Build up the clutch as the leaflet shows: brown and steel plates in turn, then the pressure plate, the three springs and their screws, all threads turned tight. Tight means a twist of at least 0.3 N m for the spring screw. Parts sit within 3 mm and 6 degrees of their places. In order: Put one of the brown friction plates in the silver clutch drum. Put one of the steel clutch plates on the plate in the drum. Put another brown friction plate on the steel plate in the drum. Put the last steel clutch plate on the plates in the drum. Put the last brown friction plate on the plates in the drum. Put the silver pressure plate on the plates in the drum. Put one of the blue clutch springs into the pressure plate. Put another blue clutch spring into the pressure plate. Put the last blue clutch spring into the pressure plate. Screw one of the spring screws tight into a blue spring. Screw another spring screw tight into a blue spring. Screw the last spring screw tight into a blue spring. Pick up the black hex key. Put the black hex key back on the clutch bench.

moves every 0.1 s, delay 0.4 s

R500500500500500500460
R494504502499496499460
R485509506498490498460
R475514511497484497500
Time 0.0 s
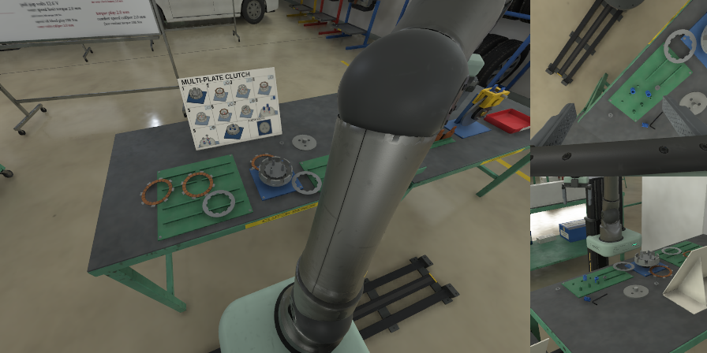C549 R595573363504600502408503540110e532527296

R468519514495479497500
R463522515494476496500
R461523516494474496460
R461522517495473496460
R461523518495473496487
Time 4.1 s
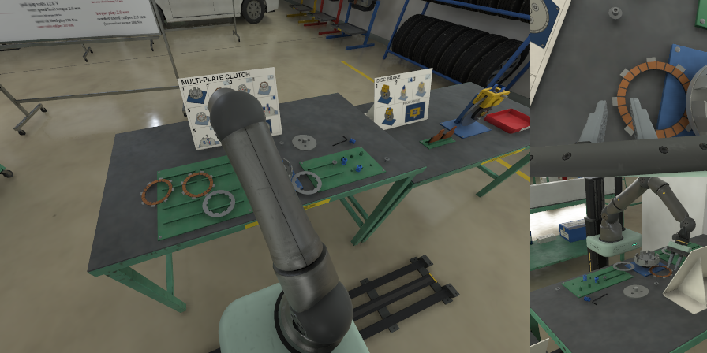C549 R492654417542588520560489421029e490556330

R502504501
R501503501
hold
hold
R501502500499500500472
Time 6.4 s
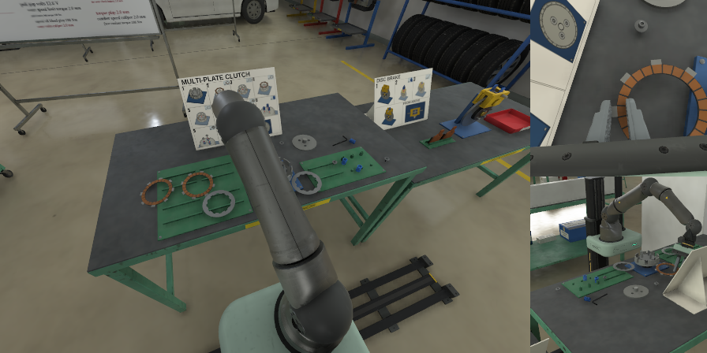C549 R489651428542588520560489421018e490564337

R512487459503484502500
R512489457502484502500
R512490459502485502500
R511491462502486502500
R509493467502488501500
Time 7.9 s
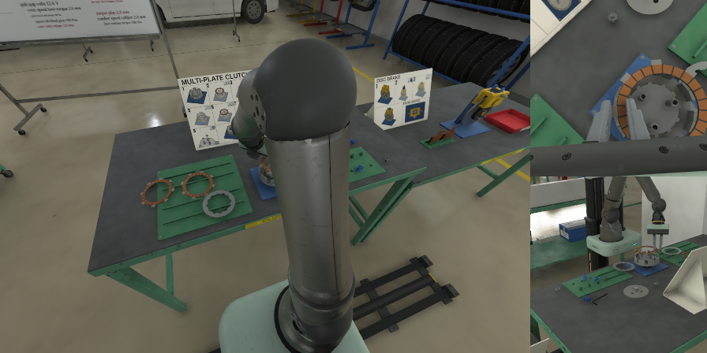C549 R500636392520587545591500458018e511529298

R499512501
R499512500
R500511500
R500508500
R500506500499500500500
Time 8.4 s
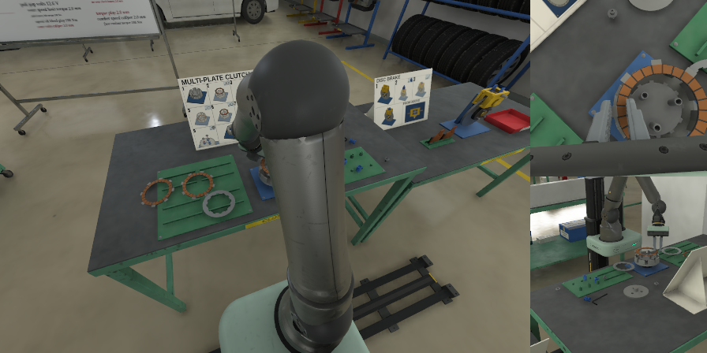C549 R500639392520587545591500458018e510529299

R499505500
R500504500
R500504500
hold
hold
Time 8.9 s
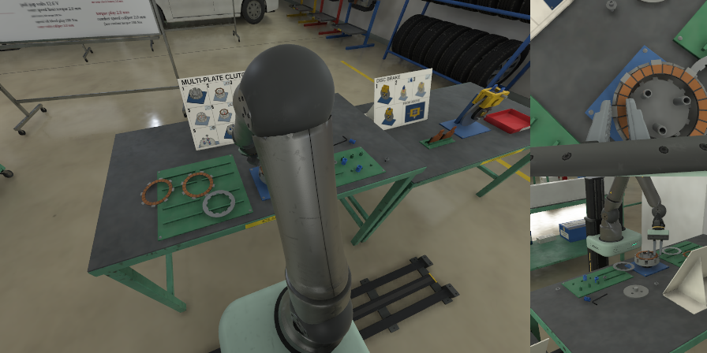C549 R500643392520588544591500458018e507531302

hold
R500500500500500500510
R500500500500500500507
hold
hold
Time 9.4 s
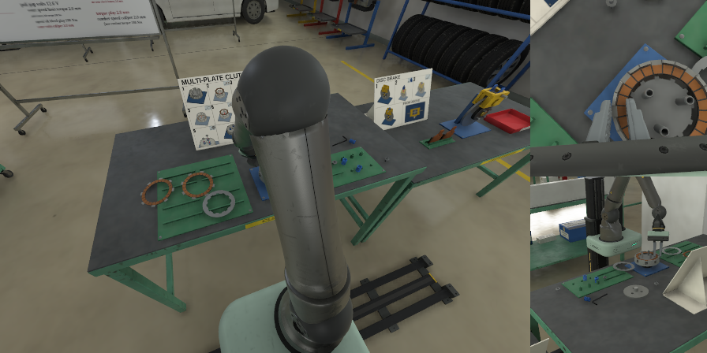C549 R500645392520588544591500458018e507532303

hold
hold
R499488498
R497477496500498500500
R492477492500489500500
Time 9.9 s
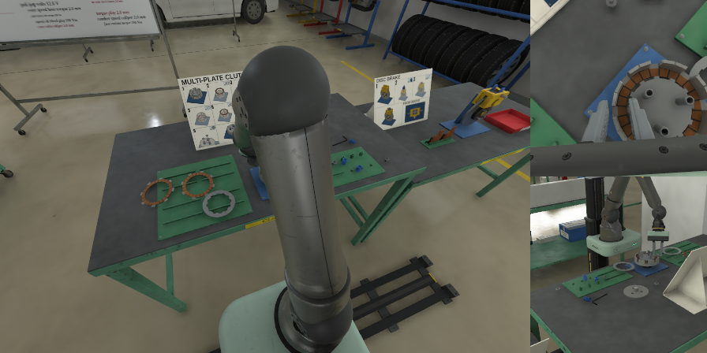C549 R500645392520588544591500458025e507532303

R486483490500478500500
R483491488500469500500
R480498487500464500500
R480502487500465499500
R482501487500468500500
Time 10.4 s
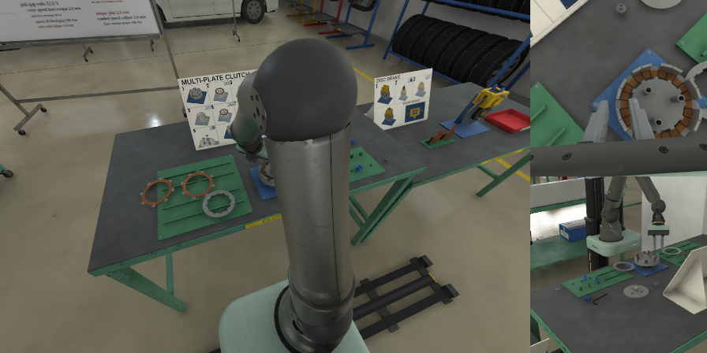C549 R497637389515588546595500469025e511529297

R484501488500470500500
R485501488500471500500
R484502487500470500500
R484502486500469500500
R482501485500468500500
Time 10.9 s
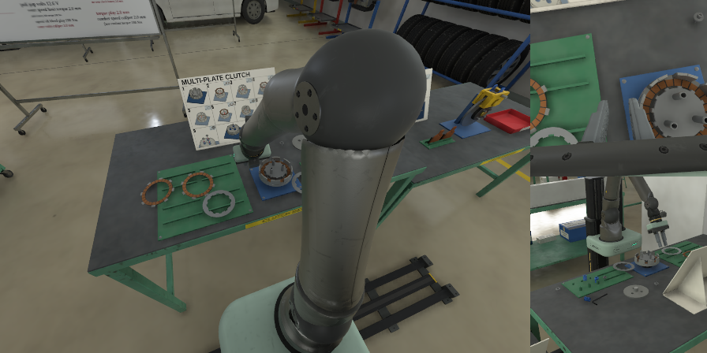C549 R487636382485587546595500531025e521526291

R479501482499462500500
R478502480500457499500
R480502481500458500500
R483503482500463500500e520512526
R486508487500474500500e514512525
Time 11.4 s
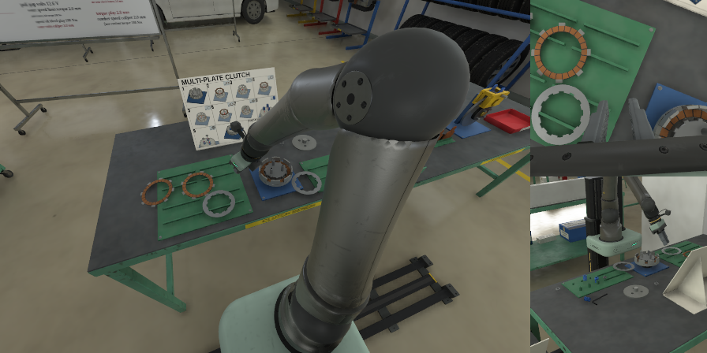C549 R478636374463588531562499579025e531526294

R488513492500484500500e506511522
R489515496
R492514499
R496509500500500500500
hold
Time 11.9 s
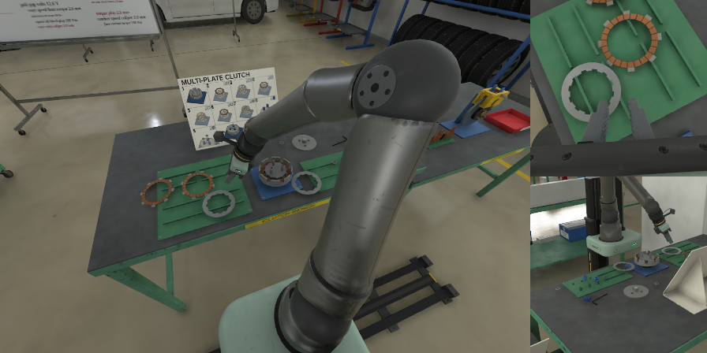C549 R468639365452588502502499600025e540531307

hold
hold
R495510501499501500500
R490519502
R488523503499501500500
R490521501499501500500
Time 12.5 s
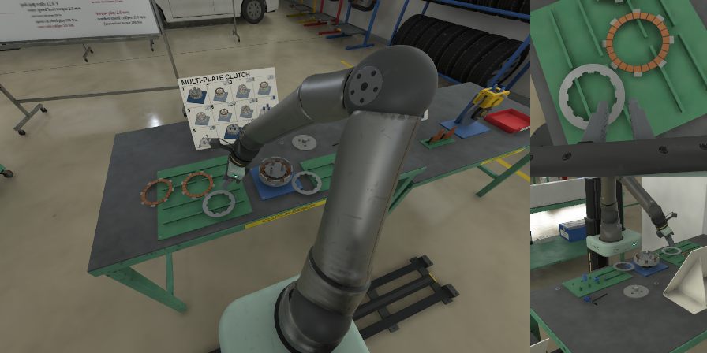C549 R465644365452588500498499600025e540534313

R492517500
R494513500
R496509500
R497505501
R499502500
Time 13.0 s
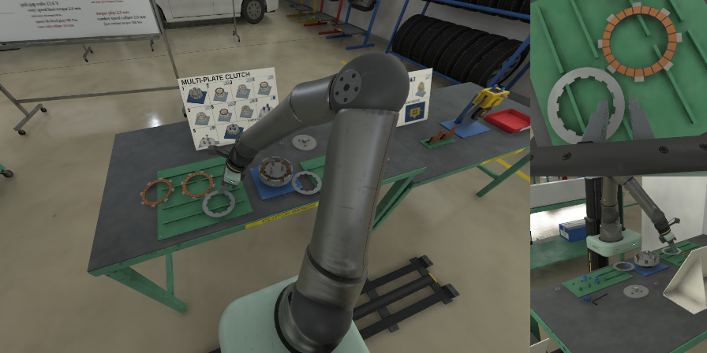C549 R461653365452588499499501600025e538539321

hold
R500500500
hold
R500500500500500500475
hold
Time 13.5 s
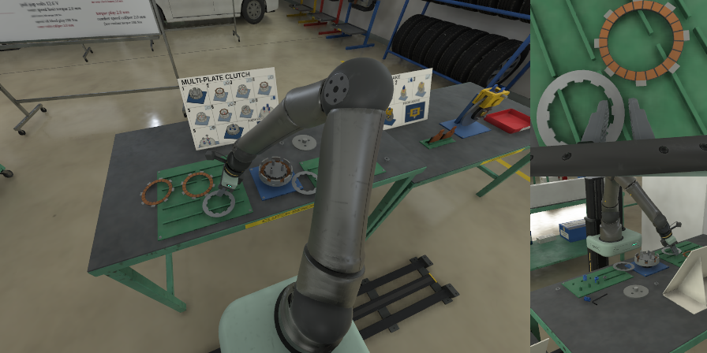C549 R459657365452588499500501600025e536542325

hold
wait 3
R500488500
R501476500500501500500
R507474503500504500500
R515478507500508500500
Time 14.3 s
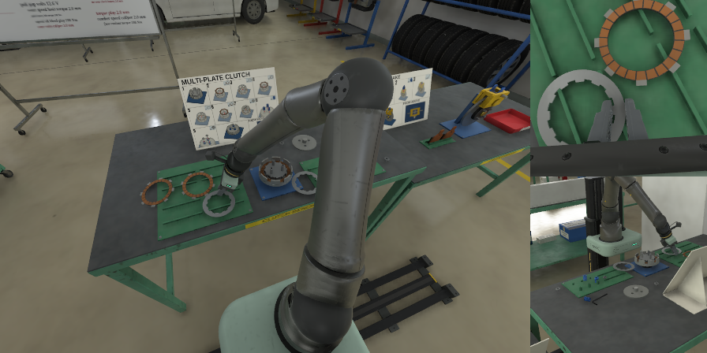C549 R459657365452588499500501600016e536542325

R523484509500513500500
R529489510500516500500
R531492512499517500500
R531492513499517500500
R531492513500518500500
